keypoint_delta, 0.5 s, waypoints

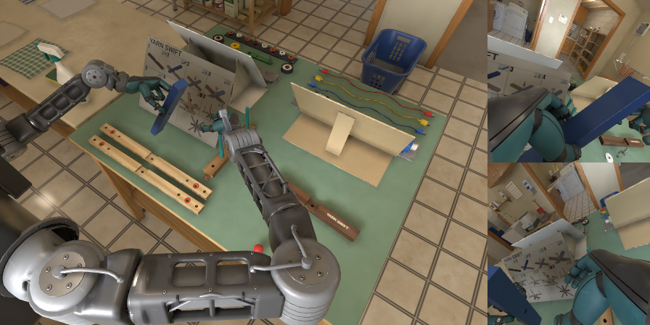R -103 669 610, -80 45 40, 56 30 77, 52, tips 15 13 124, 23 80 125, 6 80 125, -10 40 66. L -242 686 705, 65 54 -54, -60 -8 -80, 34, tips 15 -23 124, 23 -71 125, 6 -71 126, -11 -43 56. Base. Camera 1751, 0 82 57, 100 0 0

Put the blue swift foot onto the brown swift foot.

R468513515501495505495492498t500500500i500500500m500500500r500500500 L503530491550378503530383480t503465488i498519495m500518493r500500500 B500500500
